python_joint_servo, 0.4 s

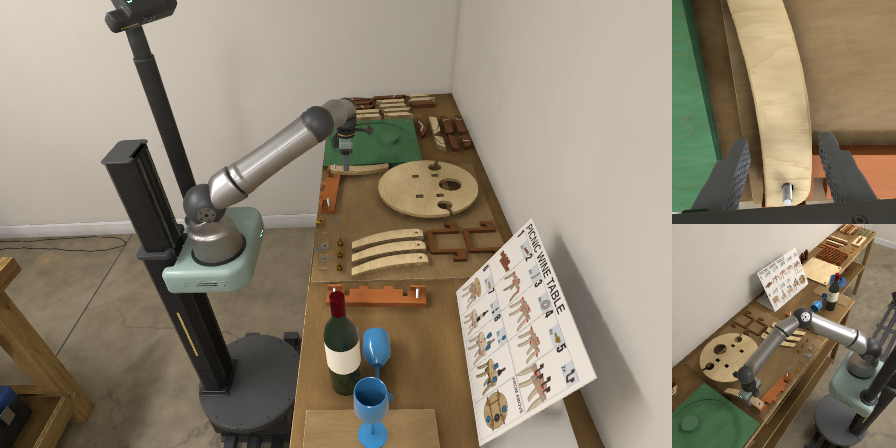R joints -19 63 60 79 -52 69 -99, 412 486 62, -5 0 -100, 3 -100 0, 52. Torso joints 540. Base. Camera 501 -976 929, -8 78 -62, 100 4 -8
arm.servo_j([-0.337, 1.105, 1.041, 1.375, -0.913, 1.212, -1.720])
arm.gripper.move(0.052)
torso.move(0.540)
base.move(0.000, 0.000, 0.000)

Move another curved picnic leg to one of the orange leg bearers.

arm.servo_j([-0.199, 1.044, 1.080, 1.447, -0.892, 1.234, -1.791])
